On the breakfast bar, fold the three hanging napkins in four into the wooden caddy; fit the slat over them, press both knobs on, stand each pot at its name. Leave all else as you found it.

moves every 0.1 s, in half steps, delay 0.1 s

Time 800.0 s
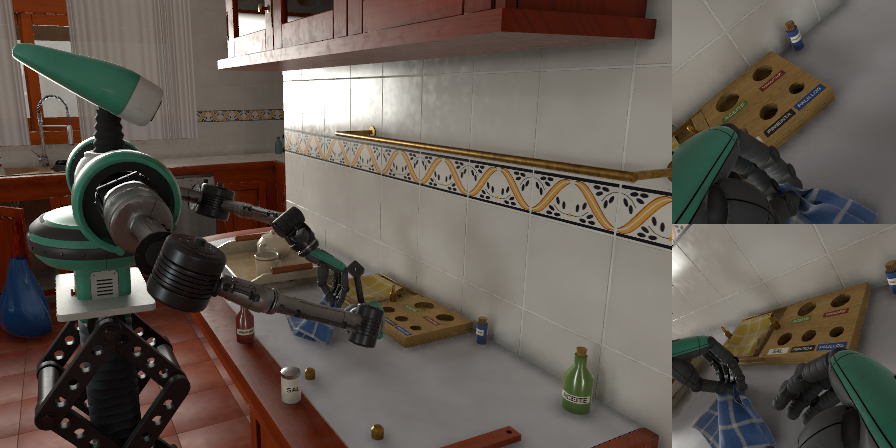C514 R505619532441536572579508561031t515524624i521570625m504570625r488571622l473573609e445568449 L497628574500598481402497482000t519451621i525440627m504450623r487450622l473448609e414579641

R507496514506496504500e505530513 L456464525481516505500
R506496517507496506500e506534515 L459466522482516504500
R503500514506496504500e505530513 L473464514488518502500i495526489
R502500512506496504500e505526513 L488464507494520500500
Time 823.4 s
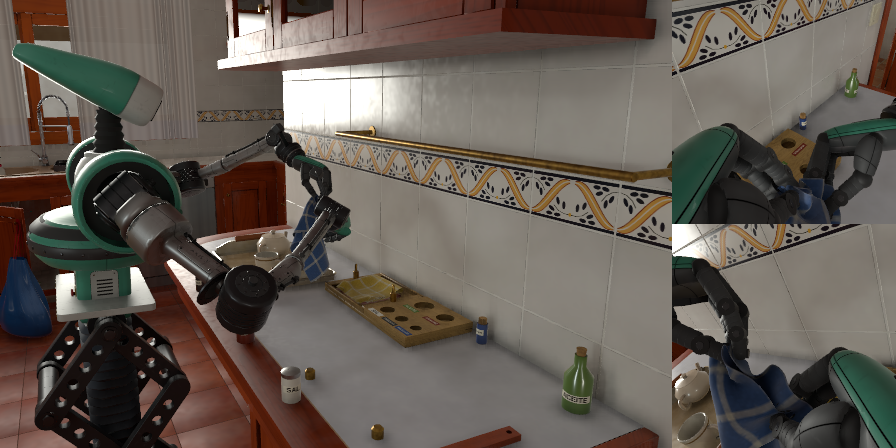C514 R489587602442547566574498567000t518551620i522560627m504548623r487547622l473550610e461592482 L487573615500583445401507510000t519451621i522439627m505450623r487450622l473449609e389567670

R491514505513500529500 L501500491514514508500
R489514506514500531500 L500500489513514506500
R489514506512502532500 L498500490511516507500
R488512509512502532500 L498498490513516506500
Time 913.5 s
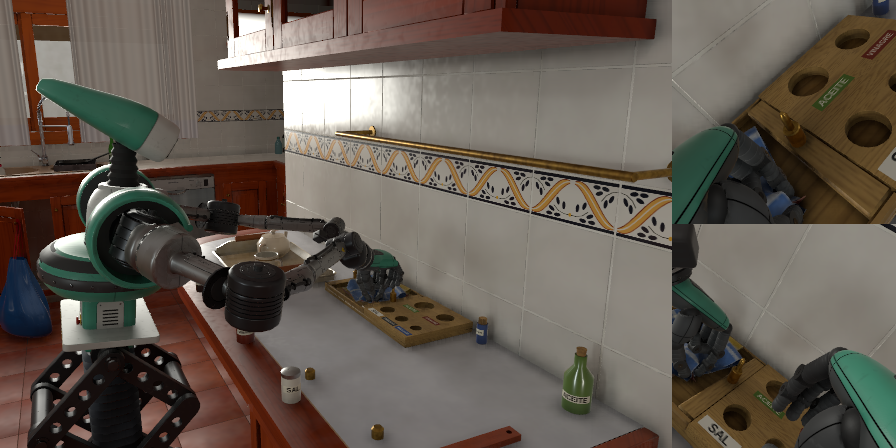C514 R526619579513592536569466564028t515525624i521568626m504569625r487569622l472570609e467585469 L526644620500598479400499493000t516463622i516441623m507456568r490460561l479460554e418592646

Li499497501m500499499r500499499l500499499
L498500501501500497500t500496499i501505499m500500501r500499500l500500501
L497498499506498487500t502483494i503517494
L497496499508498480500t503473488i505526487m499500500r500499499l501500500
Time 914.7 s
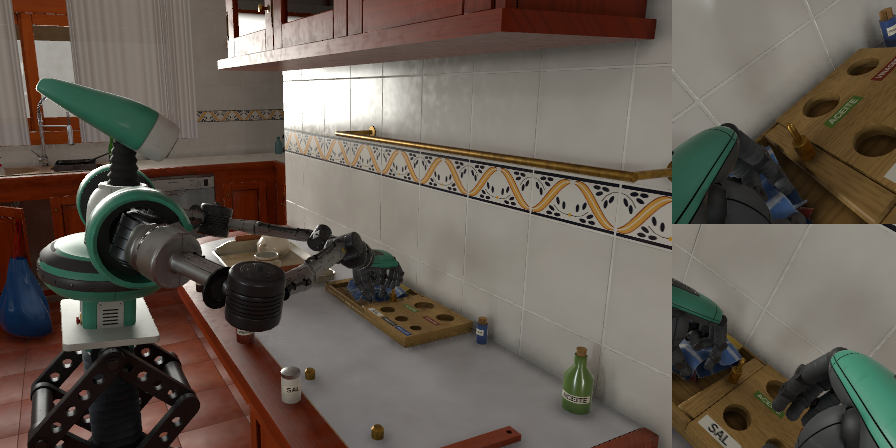C514 R526619579513592536569466564028t515525624i521568626m504569625r487569622l472570609e467585469 L527643620527595485404526493011t515470624i515435625m507455571r490459562l478460556e411596654

Lr500500502
Lt499504500r500500502l500500501
Lm500501501r500500502l500500501
hold
L500500500m500501501r500501501
L500498500t499504501l501501501
L499492503
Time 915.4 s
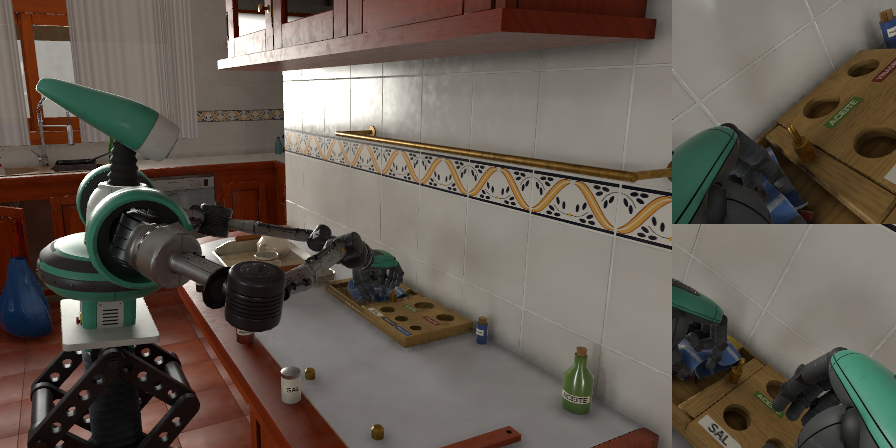C514 R526619579513592536569466564028t515525624i521568626m504569625r487569622l472570609e467585469 L527642620527595485404526493012t515472624i515434626m506457574r490460566l478460559e411596654

L499486503502498499500i500500499
L498480501504496499500
L499478498506496498500t500498500
L497476503506496498500i500499500
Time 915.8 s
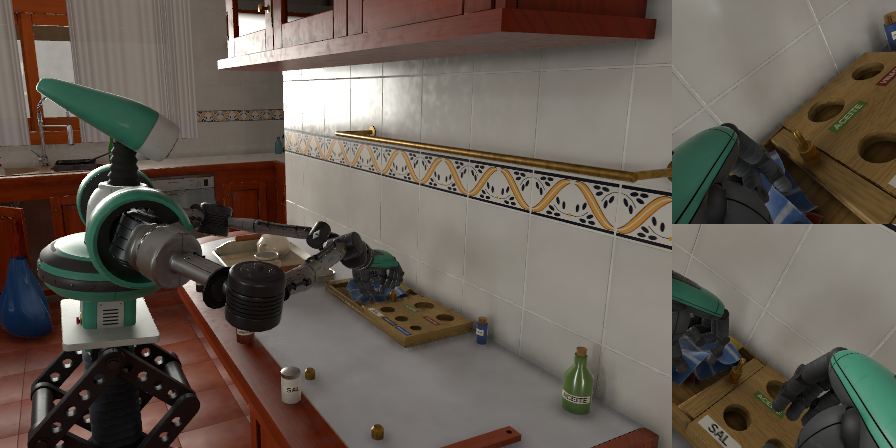C514 R526619579513592536569466564028t515525624i521568626m504569625r487569622l472570609e467585469 L527640620528595487404527492015t514476625i515434625m506457574r490460566l479461560e411596655

L495474504505496496500
L489472511504492494500
L480470516506490493500
L472468521505486492500
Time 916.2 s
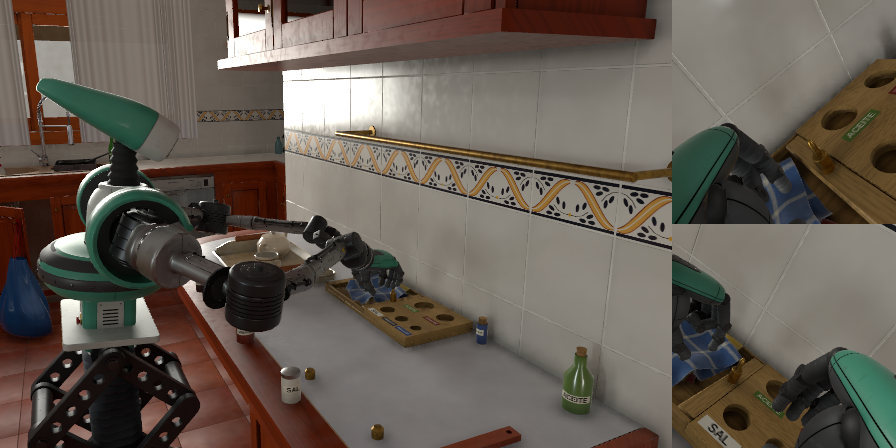C514 R526619579513592536569466564028t515525624i521568626m504569625r487569622l472570609e467585469 L525634622531595492405530488014t515474625i515434625m506457574r490460566l479461560e409595657

L467466525507484489500
L472472521505488492500
L481482513504492494500e485494516
L491492505
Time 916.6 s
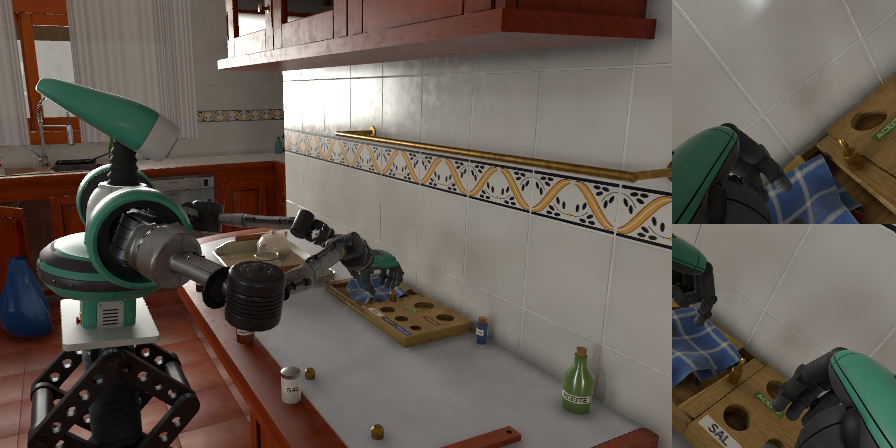C514 R526619579513592536569466564028t515525624i521568626m504569625r487569622l472570609e467585469 L520628627538592498409537481014t515474625i515434625m506457574r490460566l479461560e404595662

hold
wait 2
L500498500i500498501m500500501
Lt500507501i500489502m500499507
Lt500521502i501479502m499488532
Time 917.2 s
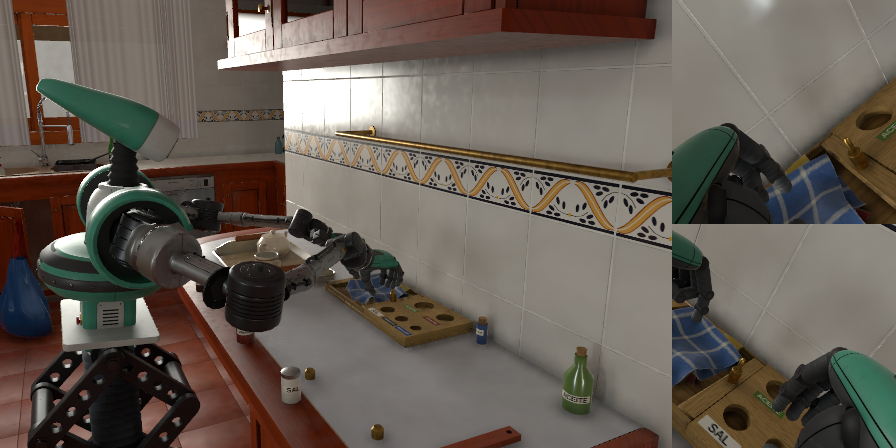C514 R526619579513592536569466564028t515525624i521568626m504569625r487569622l472570609e467585469 L519627627539592499409538481014t515474625i515433625m506457574r490460566l479461560e403595663

Lt500532499i504469499m499460547
Lt501531497i506475498m499448541
Li505483498m501456519
Li505491498m501474502
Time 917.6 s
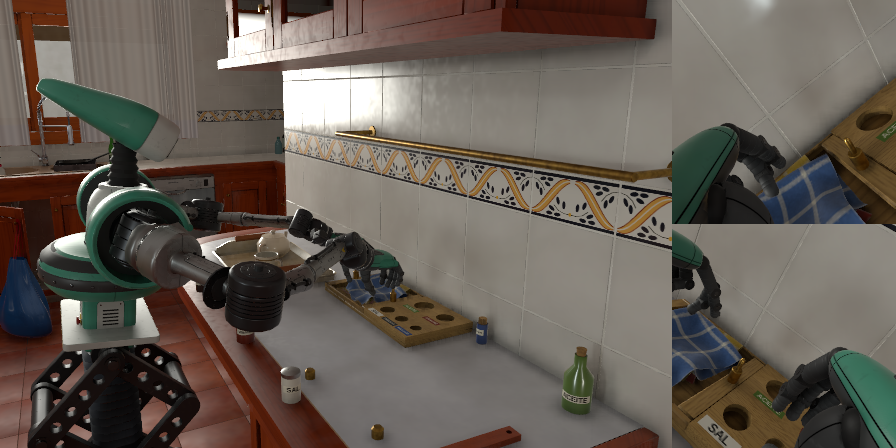C514 R526619579513592536569466564028t515525624i521568626m504569625r487569622l472570609e467585469 L519627627539592499409538481075t515503625i519403626m505423622r490460566l479461560e403594663

Li503496499m501485499
hold
hold
R500498489497504499500l500501500 L497494497501500502500i500501500m501500500
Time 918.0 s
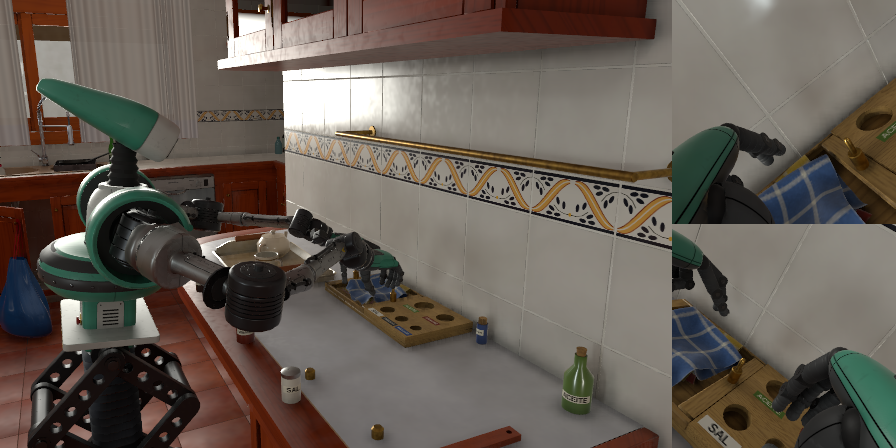C514 R526619579513592536569466564028t515525624i521568626m504569625r487569622l472570609e467585469 L519627627539592499409538481096t515512623i524394624m506394625r490460566l479461560e403594663

R504496475496510500500t500498500i500502500m500502500r500502500l500503500 L493488494502502506500t500498501i500503501m500504500
R508492452494520500500 L487474488505504509500t500495502
R512488434490528502500t500498500i500502500r500502500 L482466481506506511500t500486503i500506502m500508501r500499498l500499498
R512488423490530502500t500498500i500502500m500502500r500502500l501502500 L479464474506508511500t500496500i500504500m500504500r500499500l500499500
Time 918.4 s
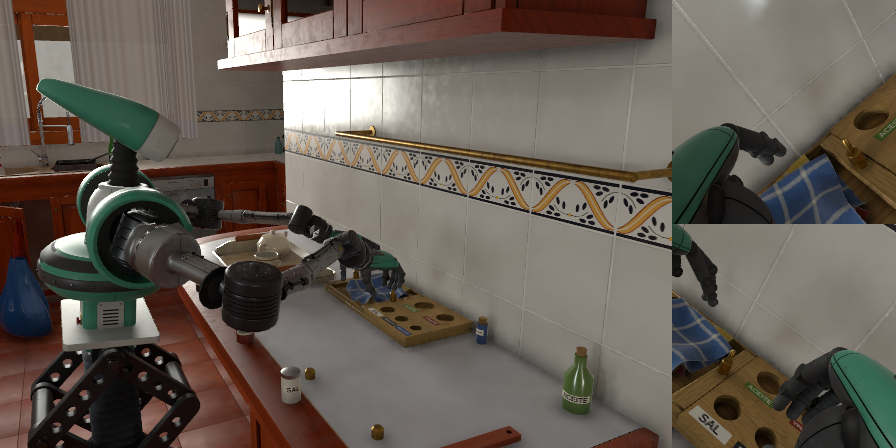C514 R527619574515593533573467560031t515524624i521570626m504570625r487570622l472573609e465584466 L518625626535594500408535482096t515510624i524396625m506397625r490460566l479461560e403593663

R514490422490530502500t500498500i500502500r500502500 L481470471507508512500t500494501i500505501m500505500
R514494424493532503500t500497500i500502500m500502500r500502500l500502500 L479480467506508511500t500484502i500509501m500510500r500500498l500500499
R515496426493532505500i500502500m500502500r500502500l500502500 L479490465503510509500t499499499i500501499m500503500r500500501l500501501
R511498427496530506500i500502500l500502500 L476496458503512509500t500501499i500499499m500501500r500500501l500501500
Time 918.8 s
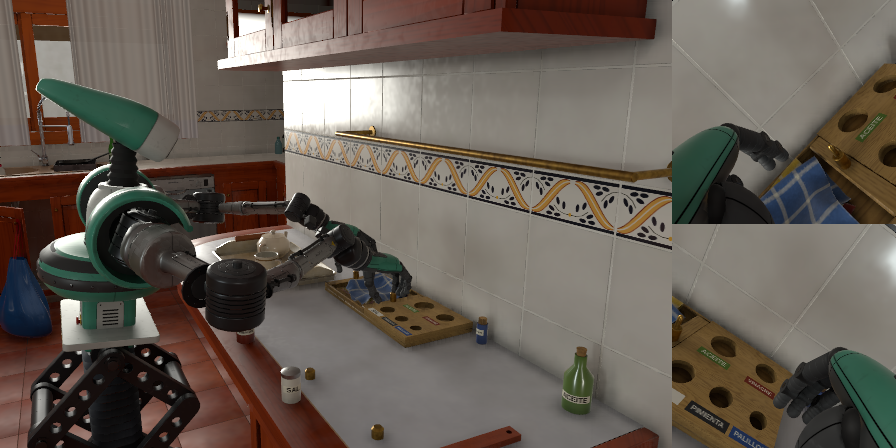C514 R530617557520595523585472544035t515522624i521572626m504572626r487573622l473574609e460580459 L513619620528596503405528489080t515499626i524404626m506404625r490459565l479460559e405588663

R511498427496530506500t500498500i500502500m500502500r500502500l500502500 L476498451503512509500t500496499i500501500m500503500r500500499l500500499
R512500429496532506500l500502500 L476500441503514507500t500502499i500502500m500501500r500500501l500500501
R512500429496532508500t501498500i500502500m500502500r500502500l500502500 L476500436501514508500t500496500i500503500m500504500r499500500l501500500e517490487
R512500429498532507500 L477498432499514509500t500504499i500498499m501500500r500500501l500500501
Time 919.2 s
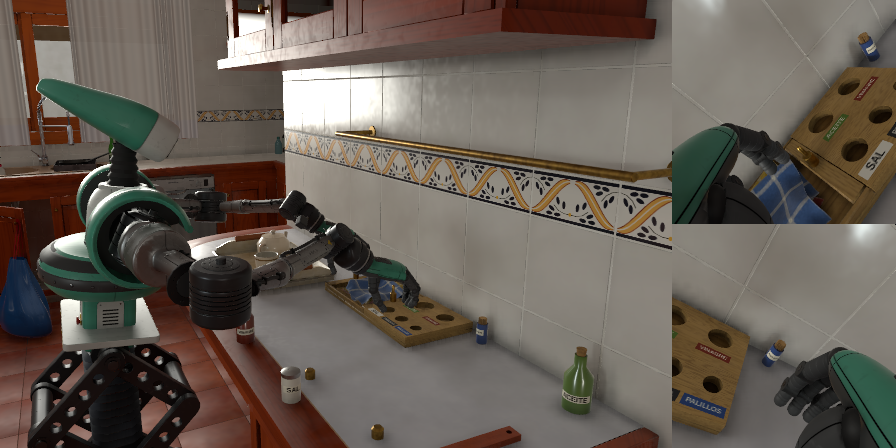C514 R533617542520597516594476524039t514520624i521574626m504574626r487575622l473577609e456578455 L508619610523597503403523498072t515494625i523406626m506408625r490459565l479461558e407588662

R512500429498534505500t500498500i500502500m500502500r500502500l500502500 L477498426499514509500t500500499i500503500m500502500
R512500429498534505500t500498500 L477498421499516509500
R512500429498534507500t500498500i500502500m500502500r500502500l500502500 L477498417500516506500t500495500i500503500m500504500
R512500429498534507500t500498500 L477498417500516506500t500498501m500502500
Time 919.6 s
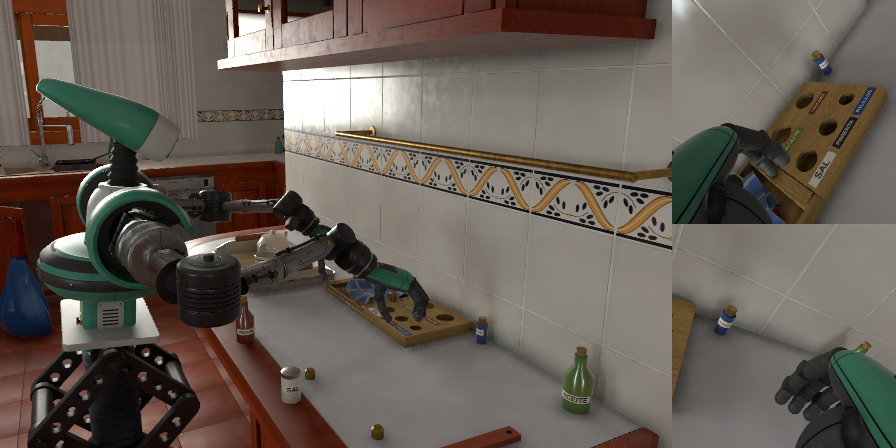C514 R535617527519598510598481501043t515518624i521576626m504576626r487577622l472579609e452575452 L503619595517599501402517508073t515496624i523409626m506410625r490459566l478461559e412586658

R511502432498532507500t500498500i500502500m500502500r500502500l500502500 L477500415498518507500t500497501i500503500m500503500
R513502431500532504500t500498500 L479500416498518507500t500499500i500504500m500502500e529494464
R513502431500532504500t500498500i500502500m500502500r500502500l500502500 L479500416498516507500t500497500m500504500e530492459
R512502429500532504500 L480498418500514506500i500504500
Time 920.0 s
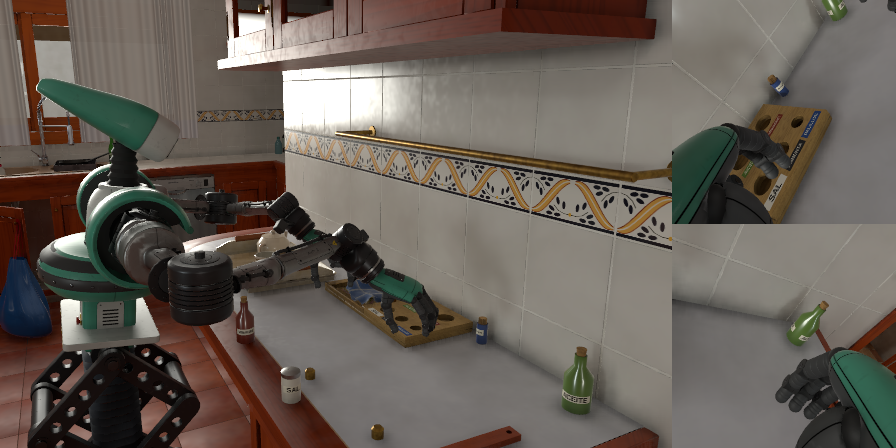C514 R538618512516599506596486477048t515516624i521578626m504579626r487579622l472581609e449574450 L498619577512599499403512520066t515493625i523412626m506413625r490459566l478461559e418586650

R512502429502532506500t500498500i500502500m500502500r500502500l500502500 L481498420500514506500t500496500i500502500m500503500
R515502431501532504500l500501500 L481500422500514506500t501483499i500508500m500508499r500500498l501500498
R517502430501532504500t500498500l500501500 L482500423500514504500t500498500i500503500m500503500r499500500l501500500
R518504423501534504500 L482502423501516504500t500496500i500503500m500504500
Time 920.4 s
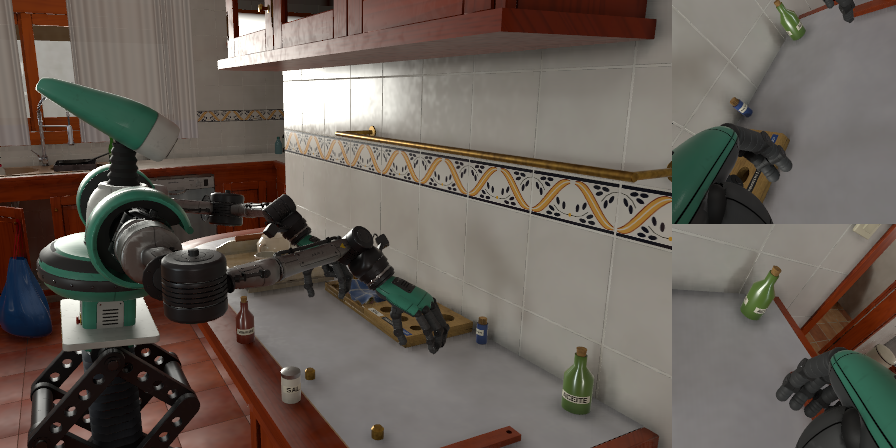C514 R541618497514599503589489455051t515514624i521580626m504581626r487581622l472583609e448573449 L494619560507600498405507530055t515487625i523416626m506418625r490459565l479461559e423585641

R521506418504536505500i500501500m500501500r500501500l500501500 L481506420501516504500t499505500m500499501l500500501e524480450
R521508413504538505500 L481510415501516504500m500499500r500500501e524458450
R521510413504538505500t500499500i500501500r500501500l500501500 L483514415501516504500t500501500i500502500m500499500e522456445
R520512416504538505500 L485518418501516504500m500501500e517474442
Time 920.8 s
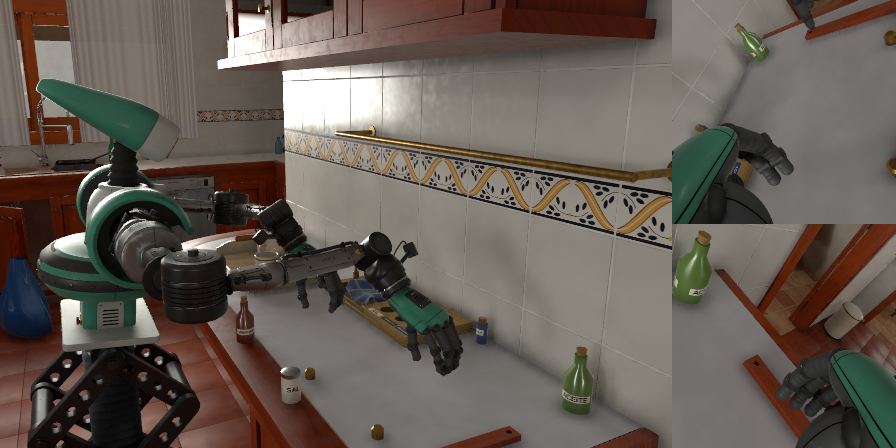C514 R545620480511599503575494434053t515512624i521581626m504581626r487582622l472584609e448573449 L490620543504600499409504541051t515486625i523419626m506420626r490460566l479461559e428581630

R520516422503536503500t500499500i500501500m500501500r500501500l500501500 L484522423501514504500t500499500i500502500m500502500
R519518431503532503500 L486524435501512504500t500496500m500502500
R517520442503528503500t500499500i500501500r500501500 L490524444499510503500t500499500i500502500
R513522459501522502500 L494526460t500496499i500503499m500502499r500500499
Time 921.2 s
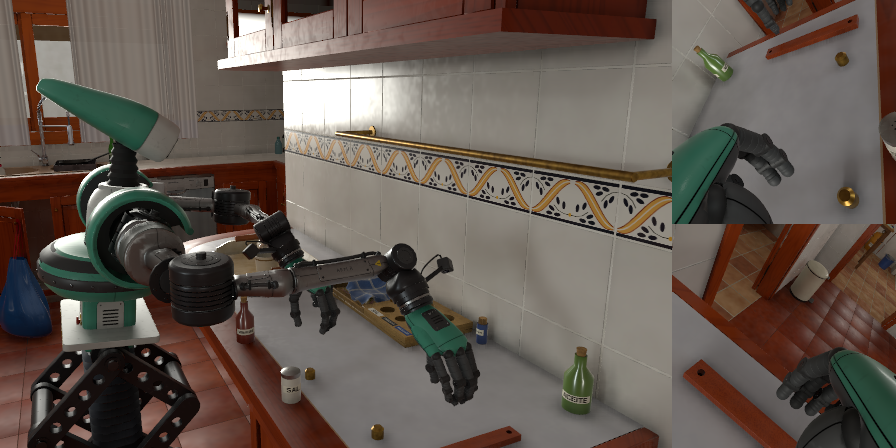C514 R549623464508600504555499417055t515512624i521582626m504582626r487582622l472585609e451575451 L487625528501600500413500550049t515485625i523421626m506421625r490460566l479461559e431579618

R507526474498516501500 L497528475500502500500t500501500i500501500m500501500r500501500
R504532483500512500500 L500532487t500501500r500501500
R503538490500510500500 L499534492r500500501
R502532495 L498528494
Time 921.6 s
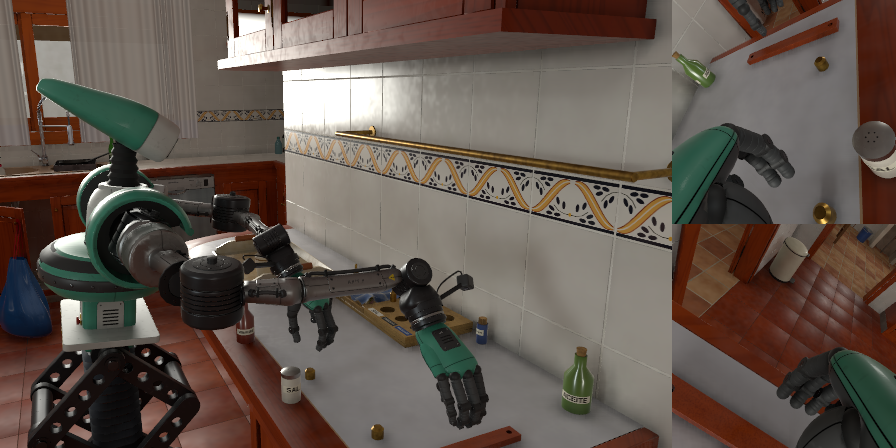C514 R551629457508600504544501410056t515511624i521582626m504582626r487583622l472585609e453577453 L487631521500600500415500552046t515484624i523422626m506422625r490460566l479461559e431582612

R501520497 L499520498
R500508500
hold
hold
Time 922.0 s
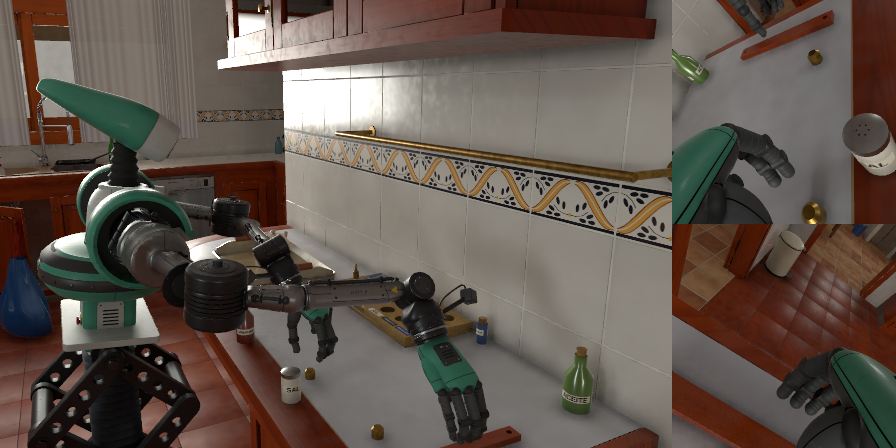C514 R551634456508600504542500409056t515511624i521582626m504582626r487583622l472585609e454578454 L487635521500600500415500552047t515484625i523422626m506422625r490460567l479461559e431584611

hold
R500504500 L500504500
R500510500t500501500m500499500r500499500l500499500 L498510501t500499500i500501500m500501500
R498520501i500499500e503496501 L499518503t500494499i500503499m500503499r500500498l500500499
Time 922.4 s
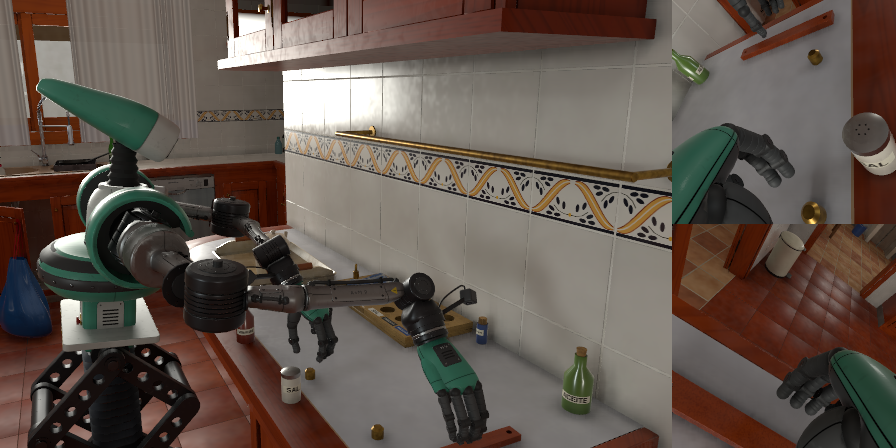C514 R551635456508600504542500409056t515511624i521582626m504582626r487583622l472585609e454579454 L487636521500600500415500552047t515484625i523422626m506422625r490460567l479461559e431584611

R499526503t500502500i500498500m500498500r500498500l500498500 L500524504t500497500i500503500m500502500r500500499l501500500
R501526502t501505500 L501526504t500495500i500503500m500503500e496526500
R501526502t500502500i500498500l500498500 L501524502t500501500i500501500m500501500r500500501l500500501e493532498
R500520500t500504500i500497500m500498500 L500520500t500501500e493528498
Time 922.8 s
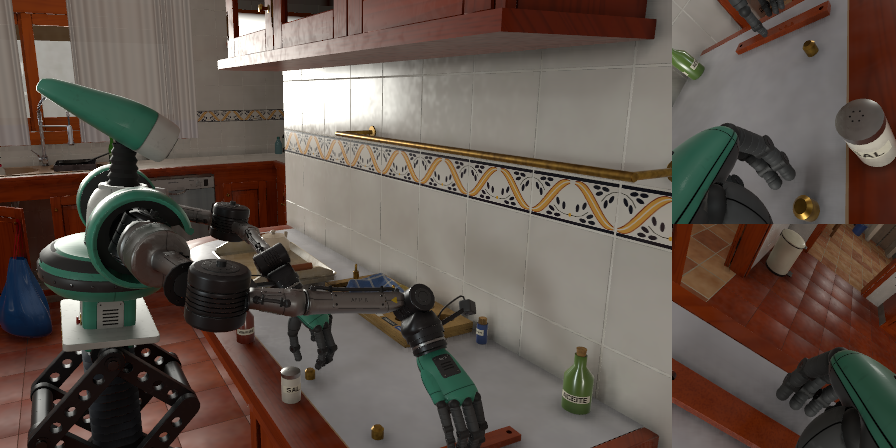C514 R551640457508600504542500409051t515514624i521581626m504581626r487581622l472583609e455579454 L487641521500600500415500553039t515480624i523426625m506425625r490460566l479461559e430587612

R498518501t500499500i500500499m500499500r500499500 L500518500t500501500e495522498
R498518501t500499500i500499500 L498518501e495518498
R500514500t500501500i500499500m500499500r500498500l500499500 L498516501
R499510498t500501500i500499500 L500512500t500495500i500502500m500502500r500500499l501500499
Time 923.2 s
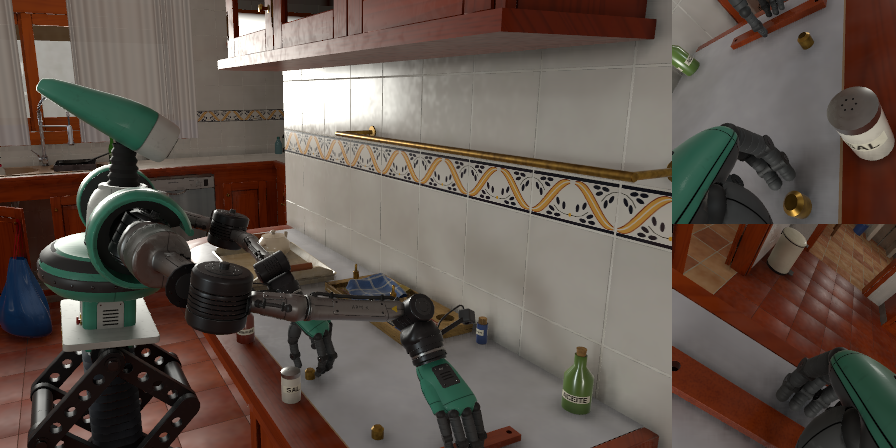C514 R551644457508600504542500409050t515514624i521579625m504579626r487580622l472582609e455580455 L486645521500600500415500553040t515481624i523426625m506426625r490460566l478461560e429592611

R498512501 L500512500t500499500i500501500m500501500l501500500
R500508500 Lt500496500i500502500m500502500l500500499
L500504500t500502500i501500500m500500501l500500501
R500502500502500499500
